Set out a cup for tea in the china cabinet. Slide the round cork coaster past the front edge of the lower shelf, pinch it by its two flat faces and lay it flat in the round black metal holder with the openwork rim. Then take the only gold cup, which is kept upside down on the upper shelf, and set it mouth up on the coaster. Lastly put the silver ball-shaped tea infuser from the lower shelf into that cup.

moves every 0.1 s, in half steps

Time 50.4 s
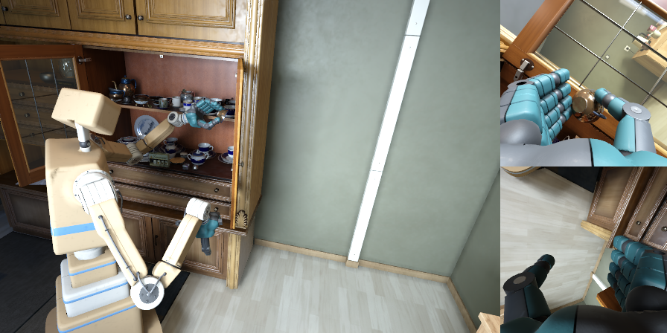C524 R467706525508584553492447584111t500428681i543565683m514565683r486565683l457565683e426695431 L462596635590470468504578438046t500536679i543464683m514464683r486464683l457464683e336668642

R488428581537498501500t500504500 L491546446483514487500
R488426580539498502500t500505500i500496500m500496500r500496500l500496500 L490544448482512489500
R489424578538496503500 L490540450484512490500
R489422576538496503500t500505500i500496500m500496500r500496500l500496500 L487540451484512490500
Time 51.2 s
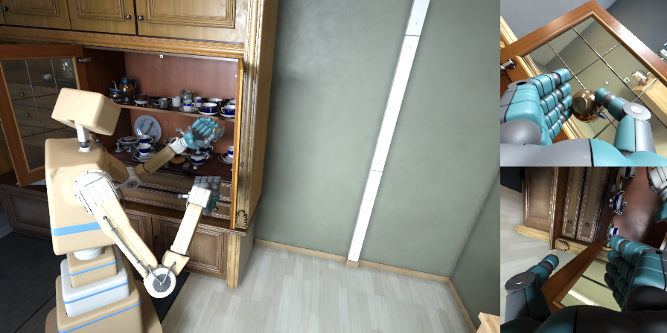C524 R464674555502548588493413548096t500436680i543558683m514558683r486558683l457558683e432697445 L460612614578449464502560420046t500536679i543464683m514464683r486464683l457464683e339695619

R488412563538494505500t500511500i500495500m500495500r500495500l500495500 L478532464482512491500
R489412561540494506500t500504500i500498500m500498500r500498500l500498500 L477532467482512489500
R490412557540496506500t500507500i500496500m500496500r500496500l500496500 L477530469483512487500
R490412555538496505500t500499500i500501500m500501500r500501500l500501500 L474530471481510487500
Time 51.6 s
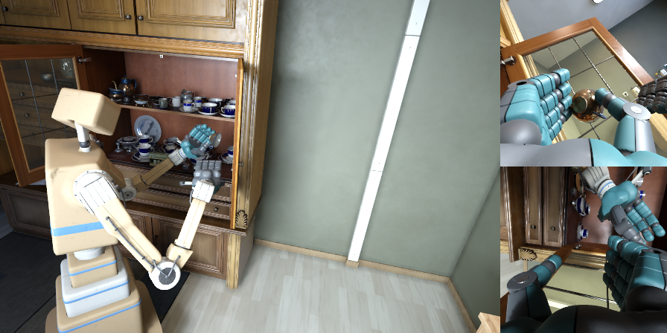C524 R463652570496518598498402518087t500442680i543555683m514555683r486555683l457555683e433698456 L456620604570437466499547412046t500536679i543464683m514464683r486464683l457464683e339704604

R489410553538496505500 L471528476481508485500
R488412548538496505500 L469528482482506483500
R488424540532496504500 L472524487484506482500
R490442531524498504500 L477518492485504484500
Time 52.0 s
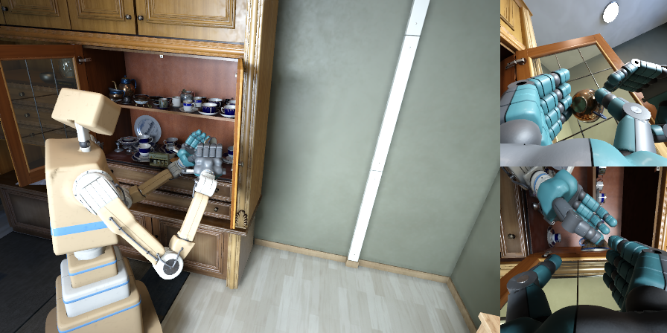C524 R461633579493492599502400492088t500442680i543556683m514556683r486556683l457556683e432699470 L450625600561425473500534406046t500536679i543464683m514464683r486464683l457464683e338710588

R491468518514500501500 L486510497
R492490508 L492504500499500498500
hold
R493502502 L497500503
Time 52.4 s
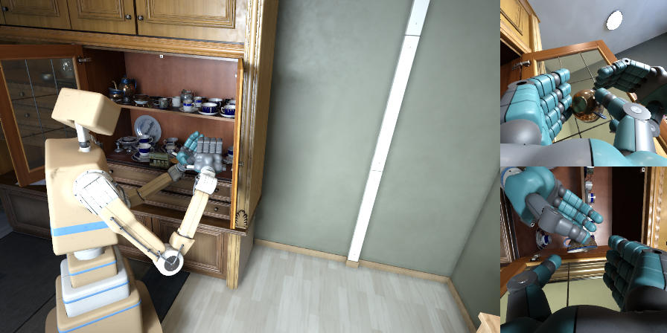C524 R461628581493486599503401486088t500442680i543556683m514556683r486556683l457556683e431699474 L448626599558422475500531405046t500536679i543464683m514464683r486464683l457464683e338711585

hold
hold
R491502504
R488502505 L497498503
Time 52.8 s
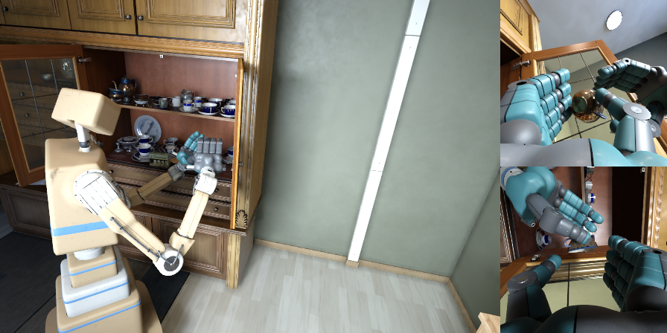C524 R461628581493486599503401486088t500441680i543556683m514556683r486556683l457556683e431699474 L449626599558422475500531405046t500536679i543464683m514464683r486464683l457464683e338711585

R488502505
L497498503
hold
R493502502500498500500
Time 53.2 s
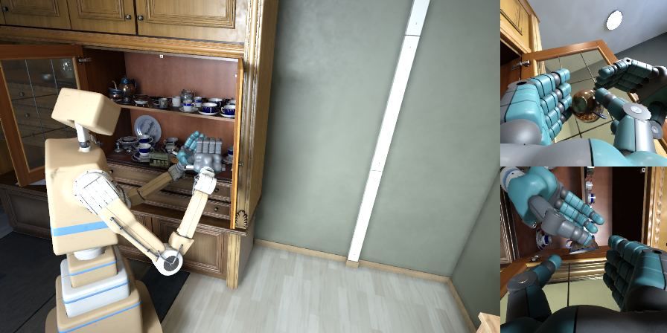C524 R460628582493486599503401486088t500441680i543556683m514556683r486556683l457556683e430700474 L449626599558422475500531405046t500536679i543464683m514464683r486464683l457464683e338711585

R493502504t500501500i500498500m500498500r500498500l500498500
R489502518500502500500t500502500
R485500535t500501500
R482498545499502498500t500501500 Lt500493499l500502500
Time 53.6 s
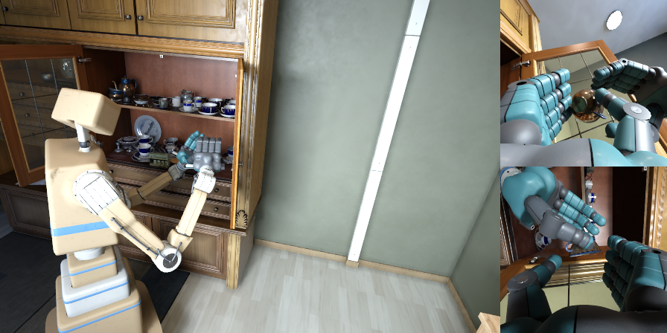C524 R459628586494486599503401486086t500442680i543554683m514554683r486554683l457554683e427701480 L449625599558422475500531405046t500536679i543464683m514464683r486464683l457464683e338711585

R485498544499504498500t500504500i500498500m500498500r500498500l500498500 L495502503
R489498536i500497500m500497500r500497500l500497500
R492500531t500502500i500499500m500499500r500499500l500499500
R495498530i500499500m500499500r500499500l500499500
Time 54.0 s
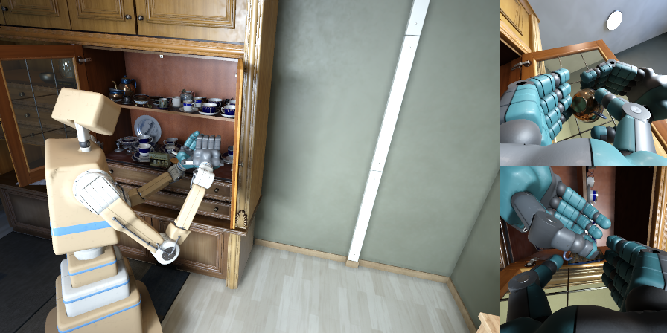C524 R459628593495486599502401486082t500445680i543553683m514553683r486553683l457553683e423700490 L449626599558422475500531405046t500535679i543464683m514464683r486464683l457464683e338711585

R493496529t500501500
R493498521t500504500i500498500m500498500r500498500l500498500
Rt500501500i500499500m500499500r500499500l500499500
Rt500503500i500498500m500498500r500498500l500498500
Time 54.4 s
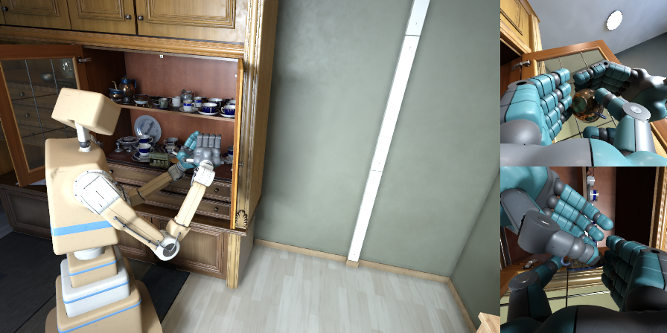C524 R459627597495486599502401486080t500446680i543552683m514552683r486552683l457552683e422699494 L449626599558422475500531405046t500535679i543464683m514464683r486464683l457464683e338711585

Rt500501500
Rt500507500i500493500m500493500r500493500l500493500
Rt500512500i500488500m500488500r500488500l500488500
Rt500512500i500488500m500488500r500488500l500488500
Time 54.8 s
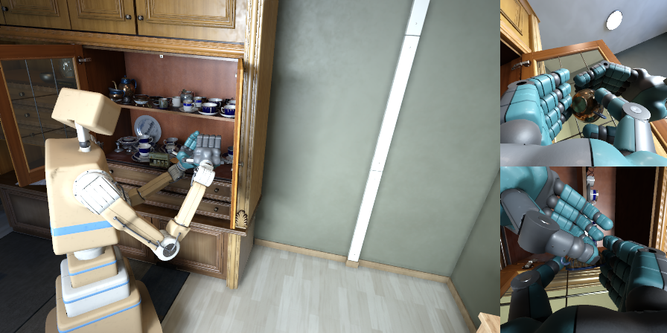C524 R459627596495486599502401486066t500452681i543544683m514544683r486544683l457544683e422699494 L449626599558422475500531405046t500535679i543464683m514464683r486464683l457464683e338711585

Rt500500499i500501500m500501500r500501500l500501500
Rt500500499i500503500m500503500r500503500l500503500
Rt500503499i500502500m500502500r500502500l500502500
Rt500505499i500499500m500499500r500499500l500499500
Rt500508499i500495499m500495499r500495499l500495499
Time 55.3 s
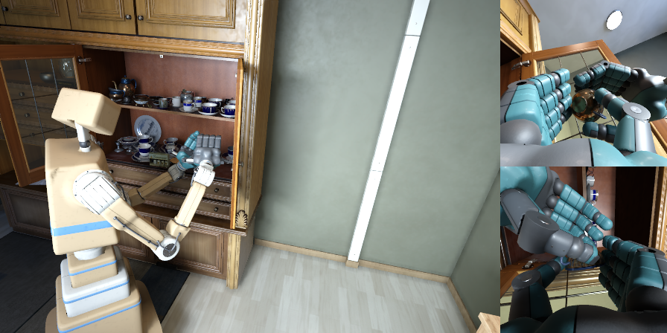C524 R459627596495486599502401486064t500455680i543545684m514545684r486545684l457545684e422699494 L449626599558422475500531405046t500535679i543464683m514464683r486464683l457464683e338711585

hold
Ri500495500m500494500r500495500l500495500
Rt500507500i500495500m500495500r500495500l500495500
hold
Rt500507499
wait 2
Lt500496499i500502500m500502500r500502500l500501500
Lt500499500i500501500m500501500r500501500l500501500
Lt500501500i500499500m500499500r500499500l500499500
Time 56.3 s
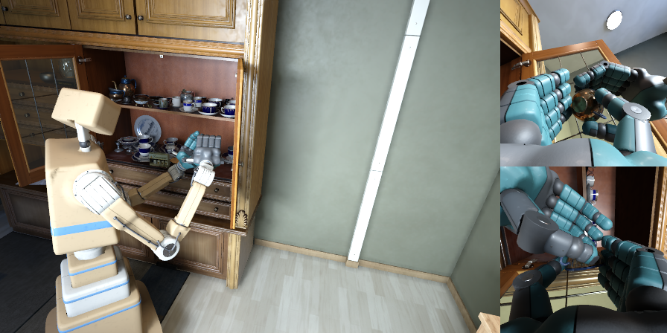C524 R459627596496486599502401486061t500456680i543543684m514543684r486543684l457543684e422699494 L449626599558422475500531405047t500536680i543463683m514463683r486463683l457463683e338711585

Lt500502500i500498500m500498500r500498500l500498500
Lt500502500i500497500m500497500r500497500l500497500
R491502504 Lt500503500i500497500m500497500r500497500l500497500
Lt500509500i500494500m500494500r500494500l500493500
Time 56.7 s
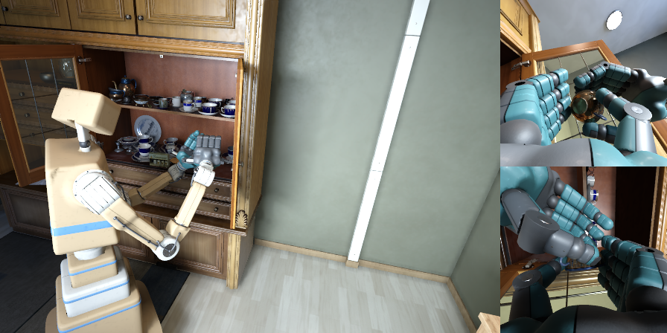C524 R458627597495486599502401486061t500456680i543543684m514543684r486543684l457543684e422700494 L449625599558422475500531405052t500539680i543460683m514460683r486460683l457460683e338711585

Li500496500m500496500r500496500
Lt500507501l500497500
hold
hold
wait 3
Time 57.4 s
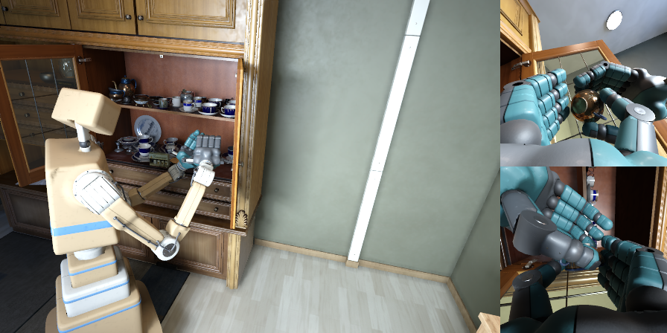C524 R458627596495486599502401486061t500456680i543543684m514543684r486543684l457543684e422700494 L449626599558422475500531405063t500546680i543457683m514457683r486457683l457457683e338711585

R493502502500500498500 L493506504
R493502502499500496500 L486516507499500498500
L477526511499500496500
R493502502499498498500 L474530512
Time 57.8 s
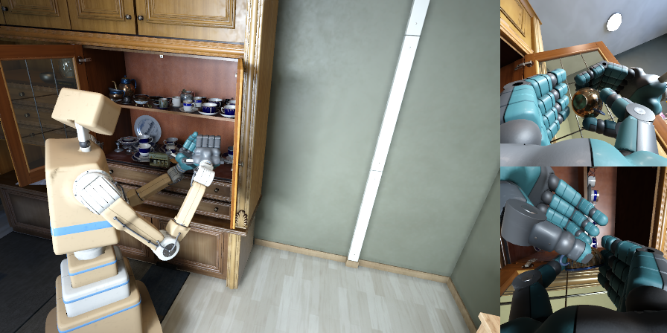C524 R458627596495486599500401486061t500456680i543543684m514543684r486543684l457543684e422699494 L447628600557421475501531405063t500546680i543457683m514457683r486457683l457457683e336711585

R490508498498494500500 L469526509505500495500
R484522483493488502500 L462514505513504491500
R475538469490480508500 L454500501520506485500
R466546456487472509500 L451488500524506479500
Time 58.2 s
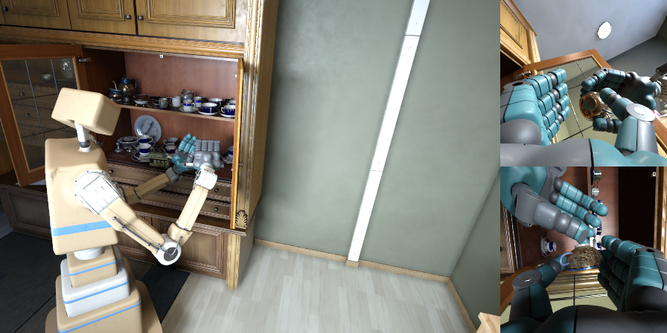C524 R456632593488490599504400491061t500456680i543543684m514543684r486543684l457543684e425700488 L439631601551421467501539408063t500546680i543457683m514457683r486457683l457457683e331711590

R457548450487468509500 L451482500526506478500
R449542448488464507500 L456482501524504479500
R444536451490462508500 L461484500521504481500t500499500
R439526456494462507500 L468488498519504482500t500496499i500501500m500501500r500501500l500501500
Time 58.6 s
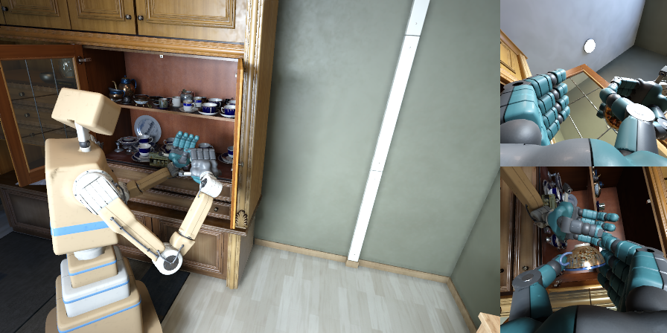C524 R445641580462497592512401502061t500455680i543543684m514543684r486543684l457543684e429700475 L429627600537422450505556417063t500546680i543457683m514457683r486457683l457457683e330707601

R438518460498462508500 L473494493519504482500t500496500i500504500m500504500r500504500l500504500
R438510462500462508500 L474500489518502484500t500498500i500501500m500501500r500501500l500501500
R439502464502462509500 L475502485518502484500i500501500m500501500r500501500l500501500
R440492468506462508500 L476506482517504484500t500496500i500505500m500505500r500505500l500505500
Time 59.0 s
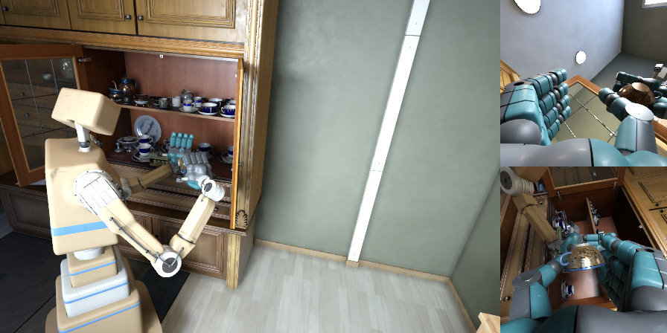C524 R435643572442494581516401504061t500455680i543543684m514543684r486543684l457543684e429700473 L425627597528425440510565425059t500544680i543459683m514459683r486459683l457459683e331705607

R445484472508462510500 L479508478517506484500t500497500i500501500m500501500r500501500l500501500
R449478475512464511500 L481506470517506484500t500499500i500501500m500501500r500501500l500501500
R454476476513466514500 L482504465515506483500t500495500i500505500m500505500r500505500l500505500
R459472475515468516500 L486502459515504483500i500505500m500505500r500505500l500505500
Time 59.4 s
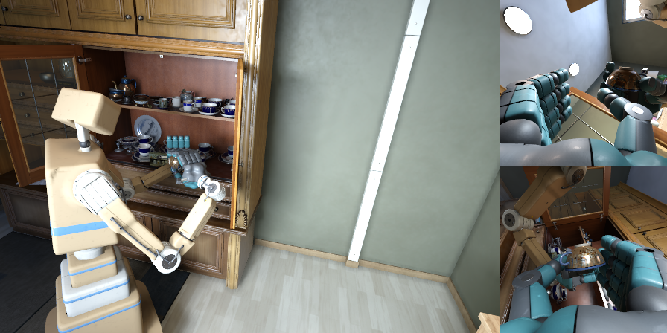C524 R424638565424482563524403501061t500455680i543543684m514543684r486543684l457543684e427701478 L421628590517430430515572432054t500541680i543461684m514461684r486461684l457461684e335704607

R466468473514470518500 L489496454517506482500t500495500i500505500m500505500r500505500l500505500
R474468473515474520500 L492490449517506482500t500495500i500505500m500505500r500505500l500505500
R481468470515476522500 L497484448515504481500t500495500i500505500m500505500r500505500l500505500
R488468466514478524500 L499478446515502481500t500495500i500505500m500505500r500505500l500505500
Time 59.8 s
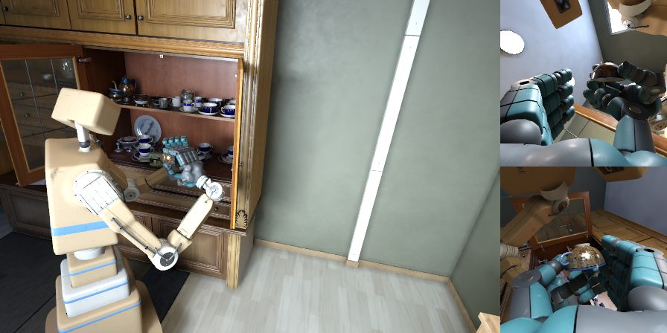C524 R419629557418462542541409496061t500456680i543543684m514543684r486543684l457543684e423702484 L420625578504438422524577441041t500536680i543469683m514469683r486469683l457469683e344703603

R495468462514478526500 L501472447515502481500t500495500i500505500m500505500r500505500l500505500
R503468457513480530500 L505470448516500479500t500495500i500504500m500504500r500504500l500504500
R507468456511482532500 L508470451516498477500t500495500i500505500m500505500r500505500l500505500
R512468453509484531500 L508468452516496477500t500498500i500499500m500499500r500499500l500499500
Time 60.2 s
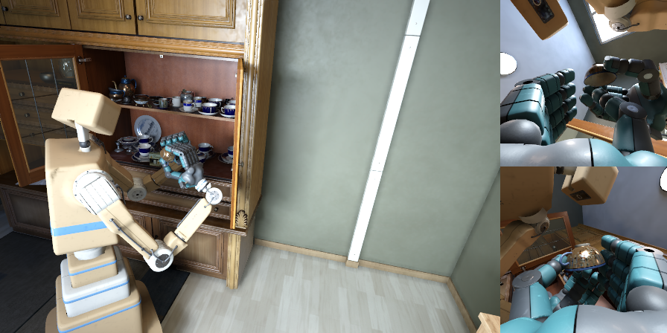C524 R422622548424441527561421495061t500456680i543543684m514543684r486543684l457543684e418705484 L422619566495448415537578450031t500531680i543474683m514474683r486474683l457474683e355699601

R514468452509484531500 L509468455514494477500t500497499i500501500m500501500r500501500l500501500
R516468452508482533500 L511468455514492477500t500499500i500501500m500501500r500501500l500501500
R518470455507484531500 L511470457514494479500i500501500m500501500r500501500l500501500
R516476463504486524500 L508474467511494482500t500496500i500501500m500501500r500501500l500501500
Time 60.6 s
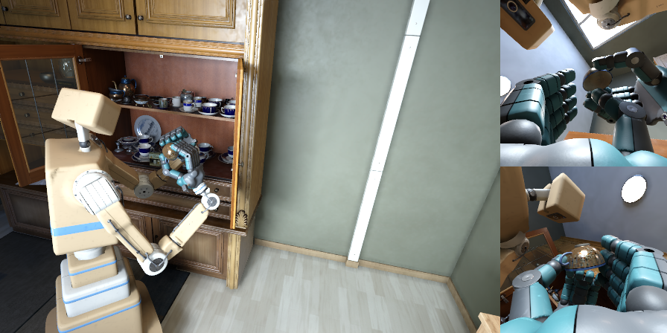C524 R427614537437424516577436500061t500456680i543543684m514543684r486543684l457543684e413708482 L425612556491458410551576460029t500529680i543474683m514474683r486474683l457474683e365693599

R511484474504490517500 L506482477508496485500t500493498i500502499m500502499r500502499l500502499
R502494490 L500490492t500492498i500503499m500503499r500503499l500503499
L498498501500498498500t500501500i500499500m500499500r500499500l500499500
R493500502 Lt500500501i500500501m500500501r500500501l500500501
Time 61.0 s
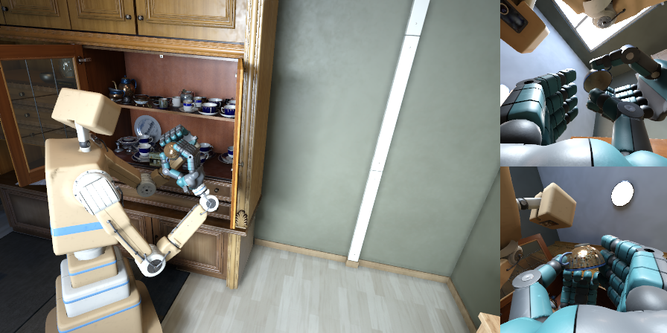C524 R429613534441420513581441501061t500456680i543543684m514543684r486543684l457543684e411709481 L426610553491461408556574463023t500525679i543476683m514476683r486476683l457476683e368690599

R493500502500498500500 Lt500502502i500499501m500499501r500499501l500499501
Lt500501500
Lt500496499i500502499m500502499r500502499l500502499
L495496495t500500501i500501500m500501500r500501500l500501500
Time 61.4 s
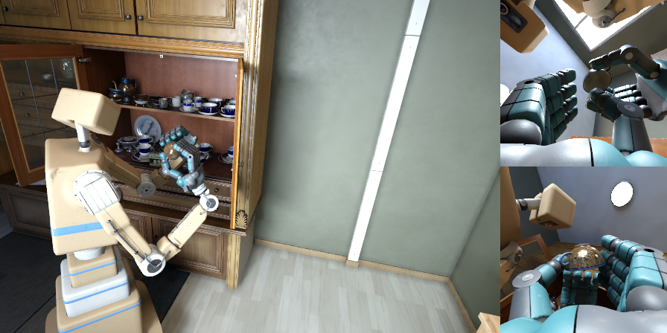C524 R429613534441420513581441502061t500456680i543543684m514543684r486543684l457543684e411709481 L426610553491461408556574463023t500525680i543476683m514476683r486476683l457476683e368690599

L491488479502496500500t500497500i500502500m500502500r500502500l500502500
R494502500 L487482468504494501500t500500501i500503500m500503500r500503500l500503500
L488484466504494501500t500498500i500501500m500501500r500501500l500501500
L491486471t500499500i500501500m500501500r500501500l500501500
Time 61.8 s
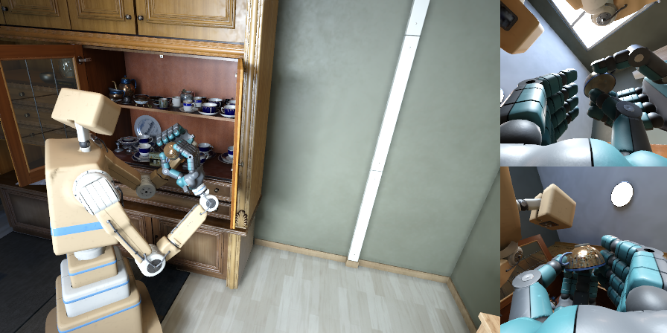C524 R429613534441420513581441502061t500456680i543543684m514543684r486543684l457543684e411709481 L425606546494463407556576466020t500524680i543478683m514478683r486478683l457478683e370691596

L494490476500498502500
L495490480t500496499i500502500m500502500r500502500l500502500
L495490480t500499500i500503500m500503500r500503500l500503500
L494492482t500497499i500501500m500501500r500501500l500501500
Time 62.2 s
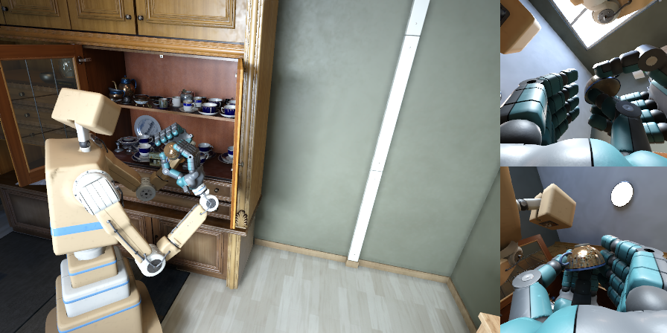C524 R429613534441420513581441502061t500456680i543543684m514543684r486543684l457543684e411709481 L424604541495463407556576466017t500522680i543480683m514480683r486480683l457480683e371692591

Lt500500501
Lt500498500i500501500m500501500r500501500l500501500
Lt500500501i500501500m500501500r500501500l500501500
Lt500495500i500505500m500505500r500505500l500505500
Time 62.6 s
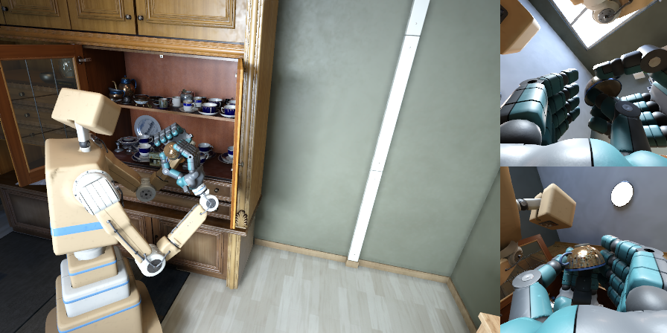C524 R429613534441420513581441502061t500455680i543543684m514543684r486543684l457543684e411709481 L424604541495463407556576466015t500521680i543480683m514480683r486480683l457480683e372692589

L496500501
Lt500495500i500504500m500504500r500504500l500504500
Lt500499500i500505500m500505500r500505500l500505500
Lt500501500
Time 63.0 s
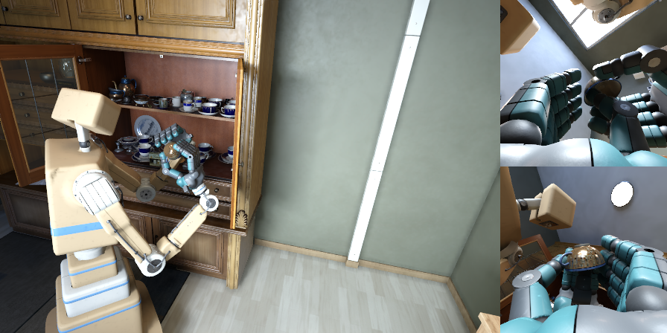C524 R429613534441420513581441502061t500455680i543543684m514543684r486543684l457543684e411709481 L424604540495463407556576466007t500518681i543486683m514486683r486486683l457486683e372692589

Li500505500m500505500r500505500l500505500
Li500505500m500505500r500505500l500505500
Li500505500m500505500r500505500l500505500
Lt500496499i500499500m500499500r500499500l500499500
Lt500493497i500499499m500499499r500499499l500499499
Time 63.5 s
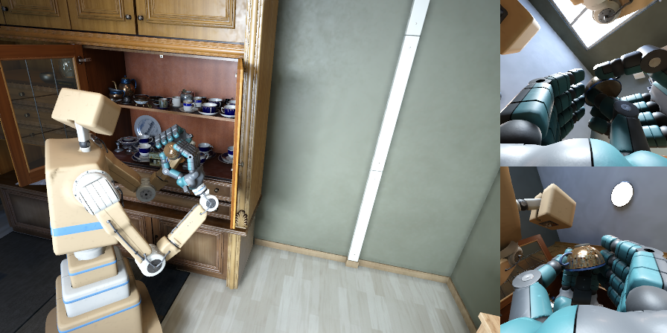C524 R429613534441420513581441502061t500456680i543543684m514543684r486543684l457543684e411709481 L424604540495463407556576466002t500520681i543492683m514492683r486492683l457492683e372692589

Lt500489496i500501499m500501499r500501499l500501499
Li500502499m500502499r500502499l500502499
Lt500491496i500502499m500502499r500502499l500502499
Lt500491497i500502499m500502499r500502499l500502499
hold
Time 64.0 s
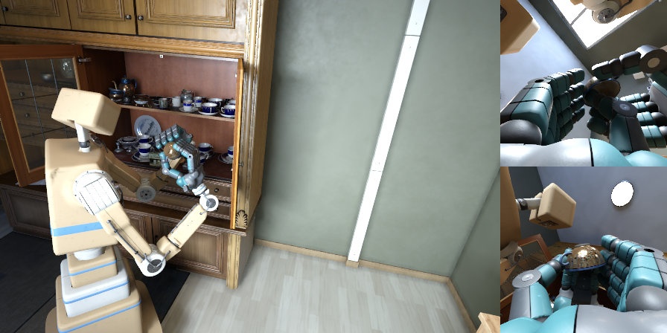C524 R428613534441420513581441502061t500455680i543543684m514543684r486543684l457543684e411709481 L424604540495463407555576466000t500515679i543492682m514492682r486492682l457492682e372692589

Lt500492497
Rt500506499m500497499r500497499
Rt500503500i500499500m500499500r500499500l500499500
Rt500499500i500501500m500501500r500501500l500501500
Rt500499500
